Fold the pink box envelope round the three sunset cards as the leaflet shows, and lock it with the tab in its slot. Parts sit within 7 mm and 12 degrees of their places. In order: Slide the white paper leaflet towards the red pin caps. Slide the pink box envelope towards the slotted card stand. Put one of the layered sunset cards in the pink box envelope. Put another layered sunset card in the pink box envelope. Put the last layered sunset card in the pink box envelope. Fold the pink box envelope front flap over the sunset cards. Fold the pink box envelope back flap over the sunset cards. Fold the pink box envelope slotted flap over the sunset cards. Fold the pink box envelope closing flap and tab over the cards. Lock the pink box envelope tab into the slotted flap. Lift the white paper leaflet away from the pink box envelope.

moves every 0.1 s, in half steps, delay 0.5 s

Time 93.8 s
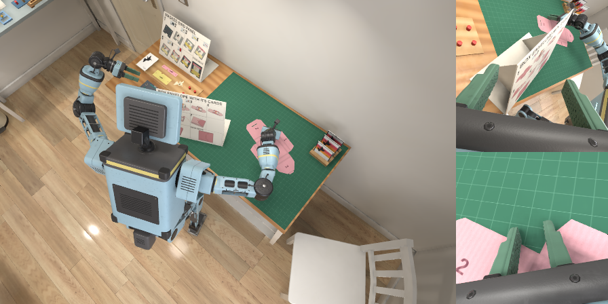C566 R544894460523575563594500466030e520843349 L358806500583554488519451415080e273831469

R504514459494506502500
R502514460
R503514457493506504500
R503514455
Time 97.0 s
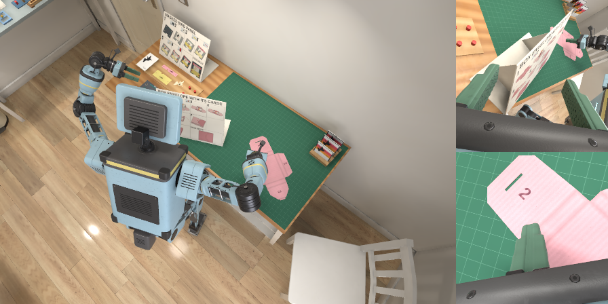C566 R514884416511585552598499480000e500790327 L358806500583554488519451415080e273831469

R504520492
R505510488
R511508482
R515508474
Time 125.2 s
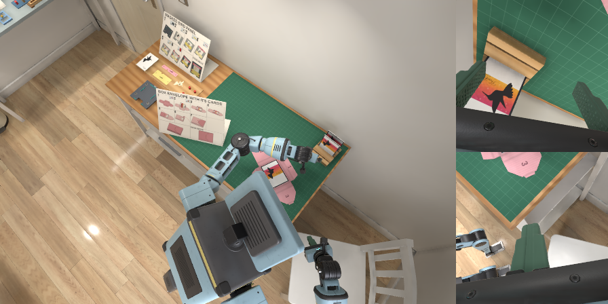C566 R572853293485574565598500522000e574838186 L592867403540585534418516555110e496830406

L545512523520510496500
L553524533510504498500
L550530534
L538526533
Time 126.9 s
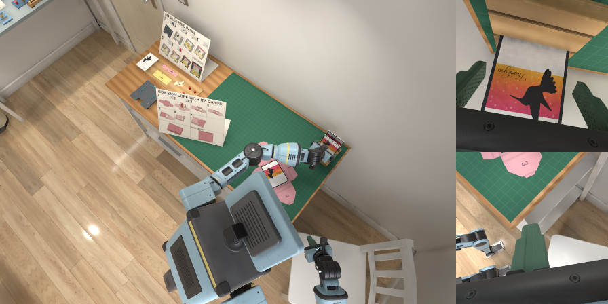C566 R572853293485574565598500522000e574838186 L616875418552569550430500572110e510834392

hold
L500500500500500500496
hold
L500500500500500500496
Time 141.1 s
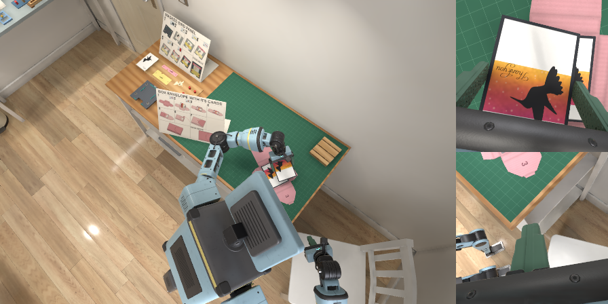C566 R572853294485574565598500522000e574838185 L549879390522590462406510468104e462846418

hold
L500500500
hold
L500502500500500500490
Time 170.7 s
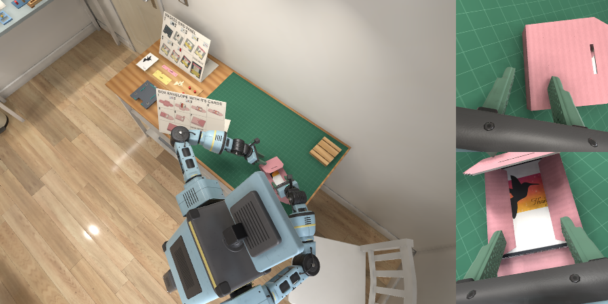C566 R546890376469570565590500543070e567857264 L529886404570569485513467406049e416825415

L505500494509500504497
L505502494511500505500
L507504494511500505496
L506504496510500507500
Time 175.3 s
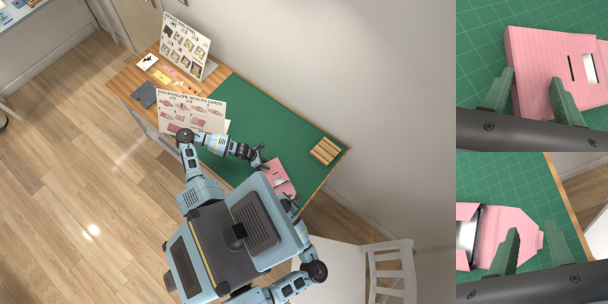C566 R563878345548580537559502419033e573848259 L533889399570571487508475403046e420832417

R506532492e505500489
hold
hold
hold
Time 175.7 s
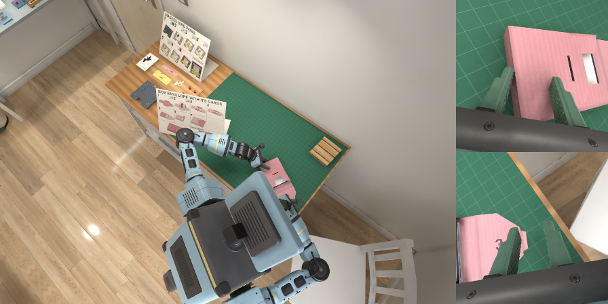C566 R566883339553581526543500410030e575843257 L533889399570571487508475403046e420832417

hold
hold
R501502503
hold
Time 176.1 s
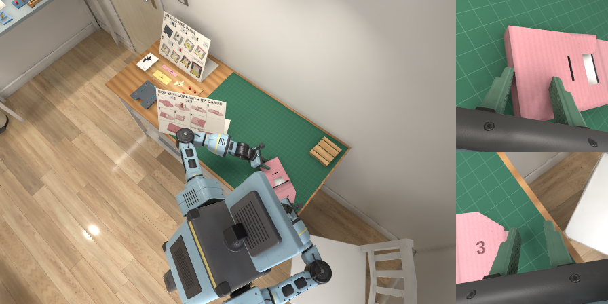C566 R567889337553581525543500410030e576843256 L533889399570571487508475403046e420832417

hold
R503518503
R504532506
R505530504
R503522503
R501512503
hold
L497518501
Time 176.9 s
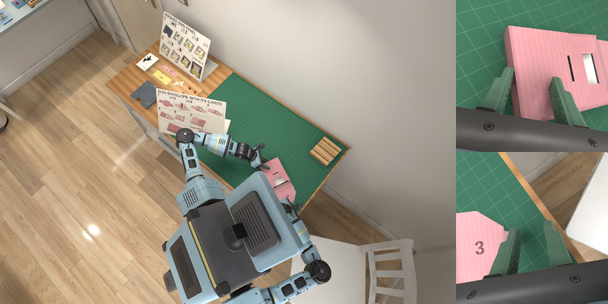C566 R567892337553581525543500410030e575845256 L533889399570571487508475403046e420832417

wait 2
R497504505
R495504511
R493502515
R493502515500500500500
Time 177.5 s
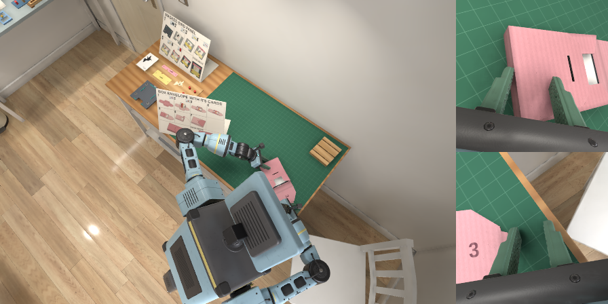C566 R567894338553581525543500410030e575846256 L533889399570570488508475403045e420832417

hold
hold
R500502504
R501500503
R501498503
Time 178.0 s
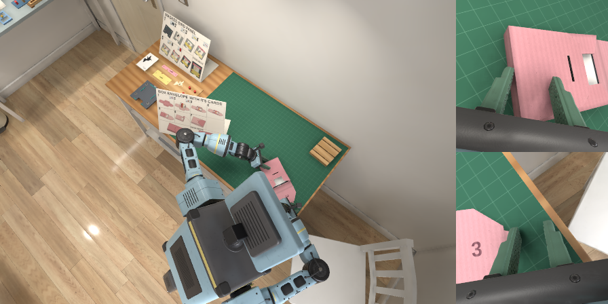C566 R566894339553581525543500410030e574846258 L533889399570570488508475403045e420832417

R500490504
R498472508
R495460515502500501500
R486476531505500503500
R480502544509500504500
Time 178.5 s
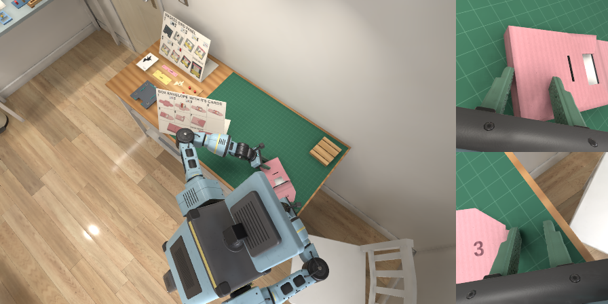C566 R566894339554581524542499409030e574846258 L533889399570570488508475403045e420832417

R485524537507500503500
R494534522
R495526515498500499500
R495508515496500498500
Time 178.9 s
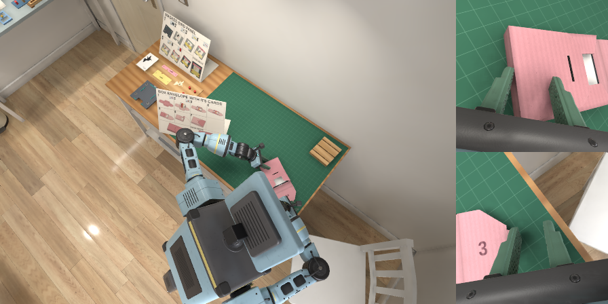C566 R566888341553581525542500409029e573843261 L533889399570571488508476403045e420832417

R494500513491500496500
R494498513485498493500
R492498516485498493500
R496498514487500494500
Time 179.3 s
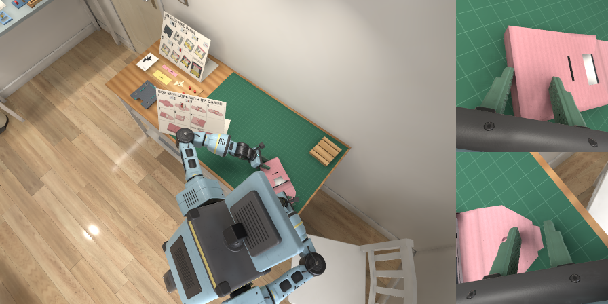C566 R563894347552581528542504409030e570847265 L533889400570570488508475403045e420832417

R498500510495500497500
R498504510504500502500
R497506507513500506500
R497506505516500508500
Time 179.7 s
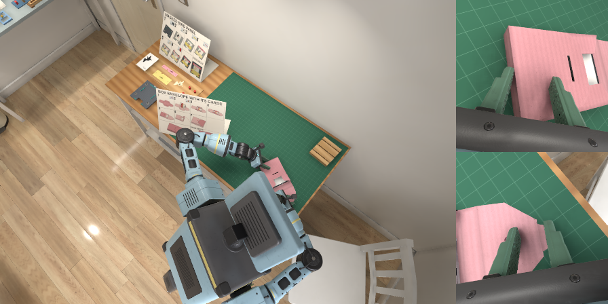C566 R561894350555581521542495410030e567845271 L533889400570571488508475403045e420832417

hold
hold
hold
R504490491
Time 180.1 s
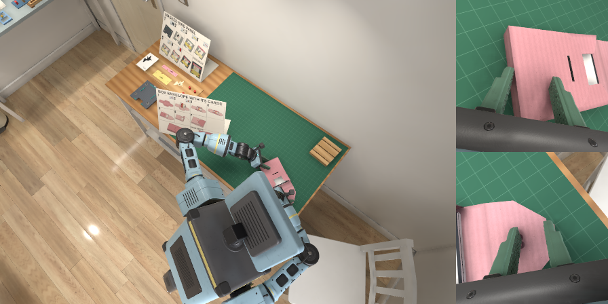C566 R561894352556581520542493410030e566845272 L533889400570570488508475403045e420832417

R511478476497500501500e517480482
R524480458
R529494443502500501500
R528508444
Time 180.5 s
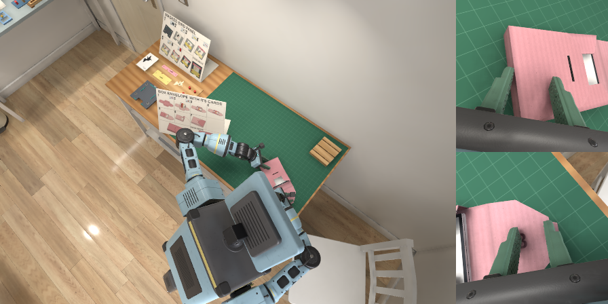C566 R560894352554581525542499409030e567846271 L533889400570570488508475403045e420832417

R521516459
R509520480
R501520498
R498512510
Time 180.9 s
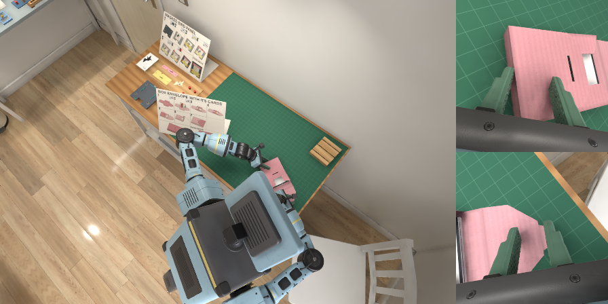C566 R564890345554581524542499409030e572844262 L533889400570570487508475403045e420832417

R495504515
hold
hold
hold
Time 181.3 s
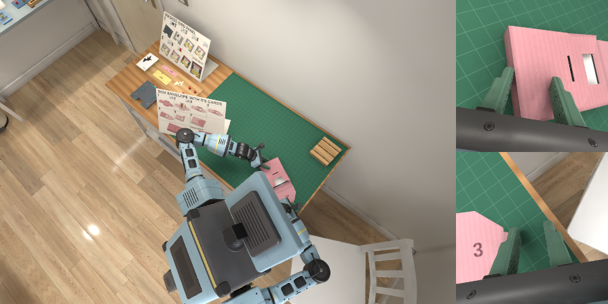C566 R567894338553581525542500409030e575846257 L533889400570570488508475403045e420832417

R500502504
R500500504
R500498504
R500492504
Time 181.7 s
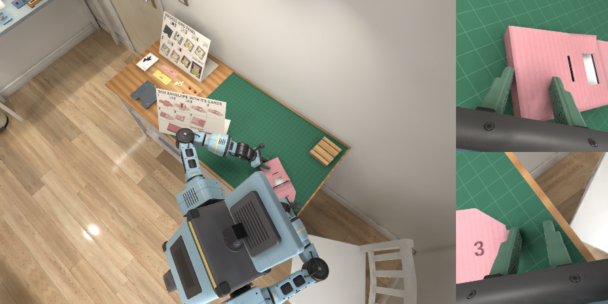C566 R566894339554581525542500409029e574846258 L533889399570570488508475403045e420832417

R499480506
R498470510
R497468512
R496472514
R497482512
hold
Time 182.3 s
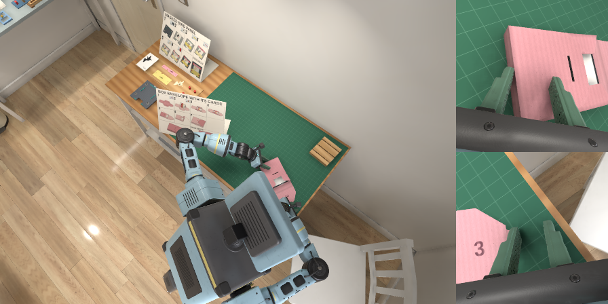C566 R566893339553581524542500409030e574845258 L533889400570570488508475403045e420832417

hold
hold
R492512518504500502500
R484522535507500503500
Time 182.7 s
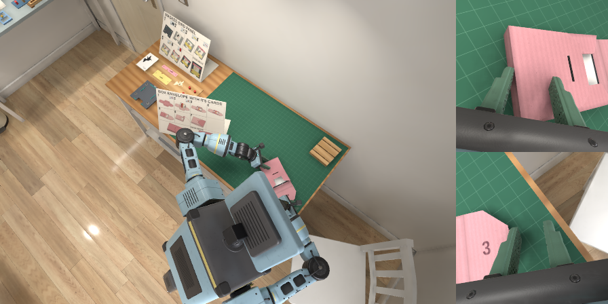C566 R566887341553581525542500409030e574842260 L533889400570571488508475403045e420832417

R488532530505500503500
R494534517
R498526510
R498512510
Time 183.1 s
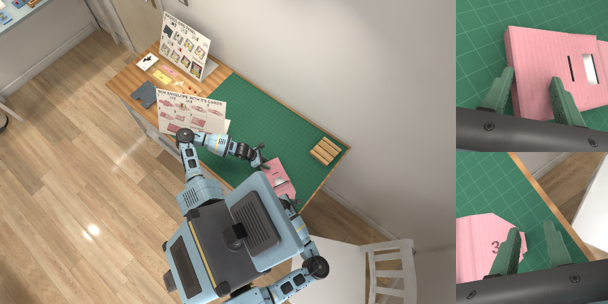C566 R565887342553581525542500409030e573843261 L533889400570570488508475403045e420832417

R497504507
R497502507
hold
hold
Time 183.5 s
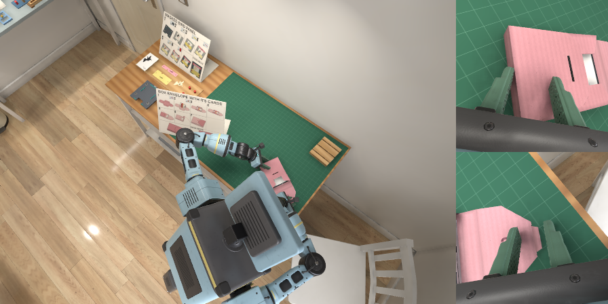C566 R563893347552581528542504409030e570847264 L533889400570570488508475403045e420832417

R501498503
R500494504
R500494504496500498500
R498496504495500497500
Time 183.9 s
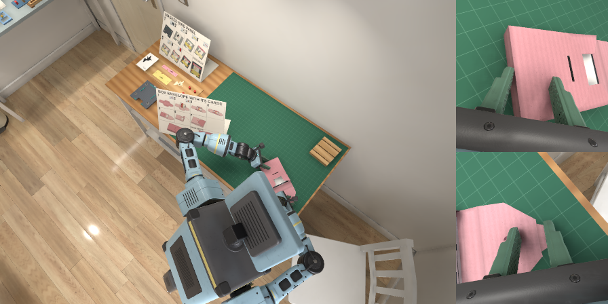C566 R562894348552581527542504409030e570847265 L533889400570570488508475403045e420832417

R497498505491500496500
R498500508489500495500e489484524
R498502510489500495500
R498502510489500495500
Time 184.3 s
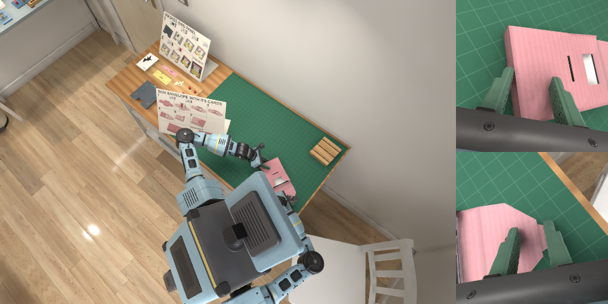C566 R562893349552581527542503409030e569846266 L533889400570570488508475403045e420832417

R498504510491498496500
R497504507495500497500
R498502508498500499500
R498502510502500501500
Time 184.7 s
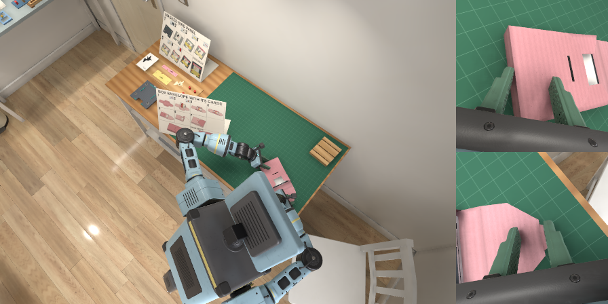C566 R562893349555581521542495409030e567844271 L533889400570570488508475403045e420832417

R497504507507500503500
R497506505511500505500
R500506504513500506500
R500506504510498507500
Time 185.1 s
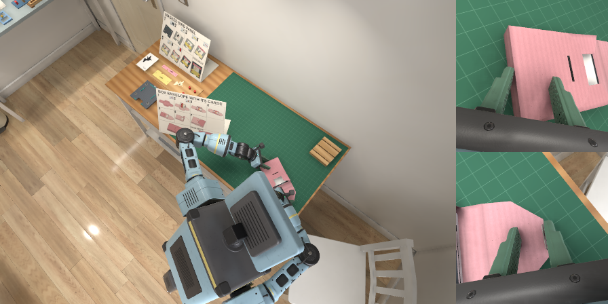C566 R561893351557580517542489410030e565843274 L533889400570570488508475403045e420832417

R501506503506500505500
hold
hold
R508490488498500499500
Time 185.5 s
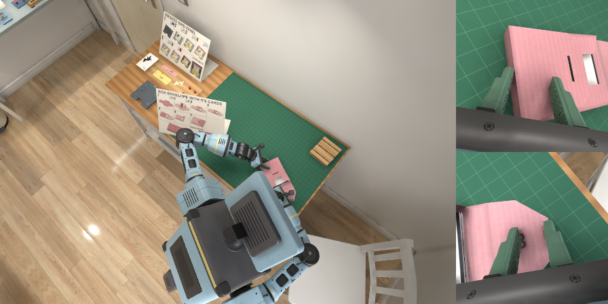C566 R560894352555580521542495409030e566845272 L533889400570570488508475403045e420832417

R515476472
R524478452
R528492440502500501500
R522514457
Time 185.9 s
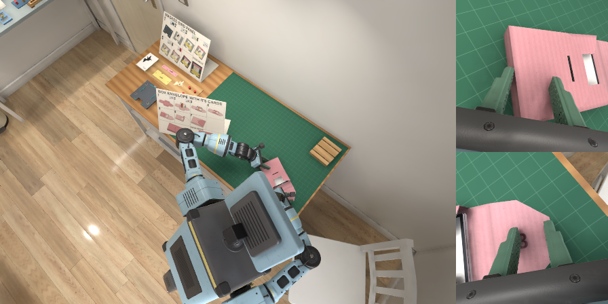C566 R560894352554581525542500409030e567845271 L533889400570570488508475403045e420832417

R510532483
R500526504
R496506514
R493478515
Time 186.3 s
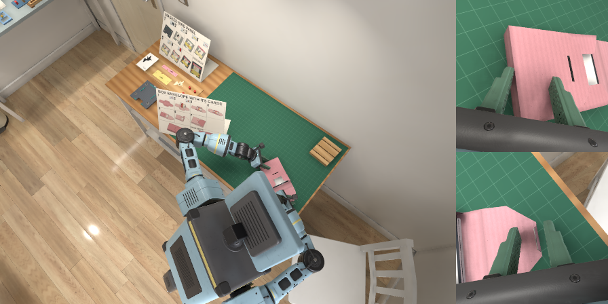C566 R564890344554581524542499409030e573844262 L533889400570570487508475403045e420832417

R492454516
R488442525
R484446535
R478454549
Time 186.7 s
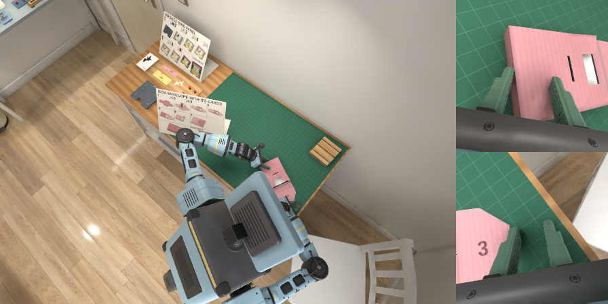C566 R566894341554581525542500409030e573846260 L533889400570570488508475403045e420832417

R472464560
R470478565
R471492564e462482553
R474518543e469498539
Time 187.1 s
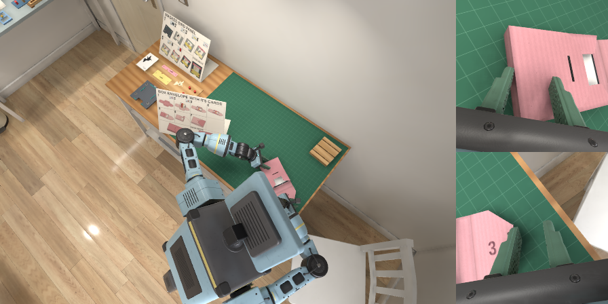C566 R564884344554581524542499409029e572841265 L533889400570571488508476403045e420832417

R481542518
R490558493
R500560480
R503554484
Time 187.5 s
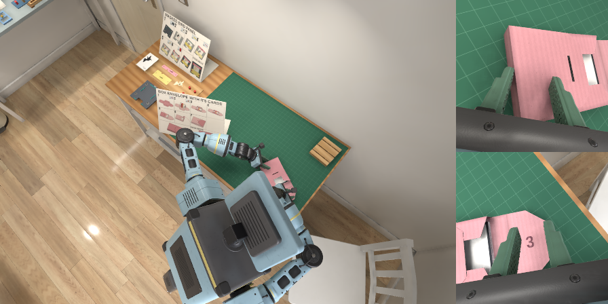C566 R558878357553581525542500409030e564837277 L533889400570570488508475403045e420832417

R501542494
R498524504
R498508510
R498498510
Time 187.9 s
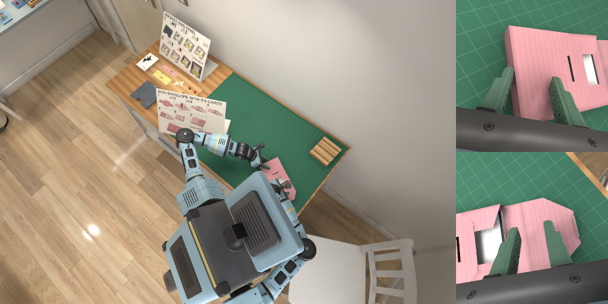C566 R555887359554581525542500409030e563842277 L533889400570570488508475403045e420832417

R496490509
R496486509
R495486511
R496488514
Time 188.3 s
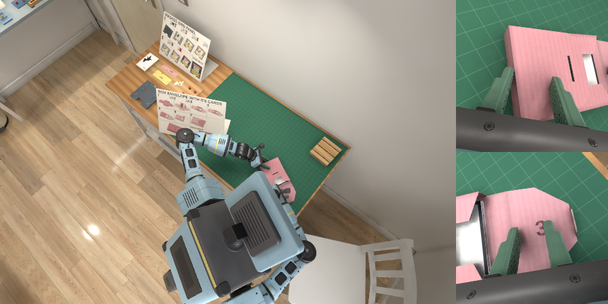C566 R555894358554580525542500409030e562845277 L533889400570570488508476403045e420832417

R496490514
R495494515
R495496515
R498498510
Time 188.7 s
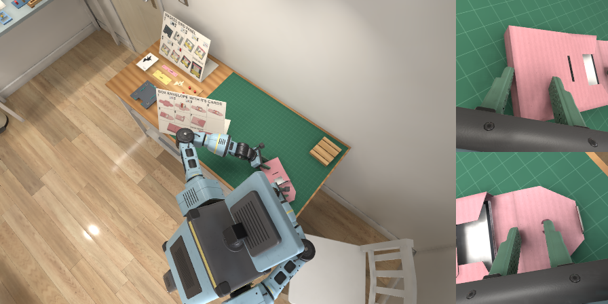C566 R554892359554581525542500409030e561844279 L533889400570570488508475403045e420832417

hold
hold
R507482490
R517466477
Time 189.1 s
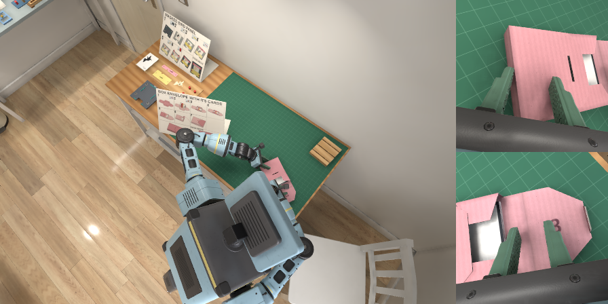C566 R552890362554581525542500409030e559843281 L533889400570570488508475403045e420832417

R532474455
R540492437
R547500427
R544504428
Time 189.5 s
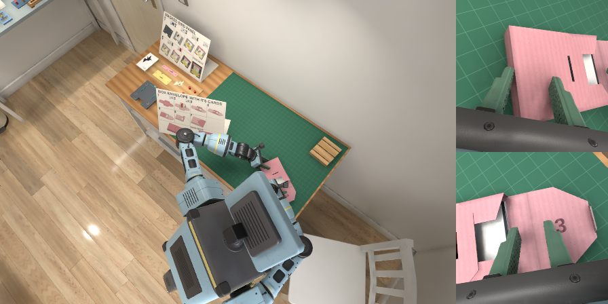C566 R552889363554581525542500409030e559842281 L533889400570570487508475403045e420832417

R536522442
R524540463
R513544482497500501500
R503538497
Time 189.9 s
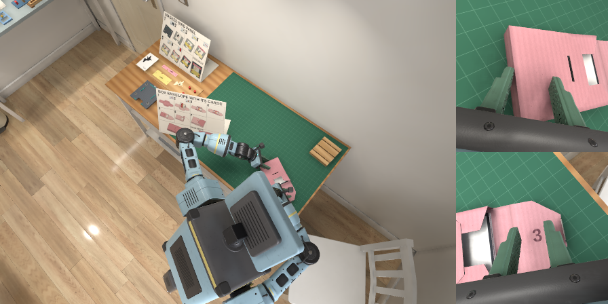C566 R559884352554581525542500409030e569841269 L533889400570570487508475403045e420832417

R500524504
R496510509
R498502510
R498500508
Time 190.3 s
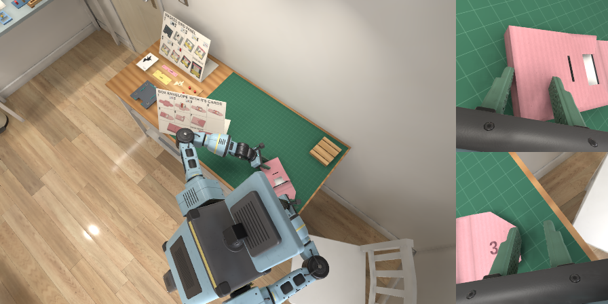C566 R566890340554581525542500409030e574844259 L533889400570570488508475403045e420832417

hold
R499498506
R499494506
R499488506
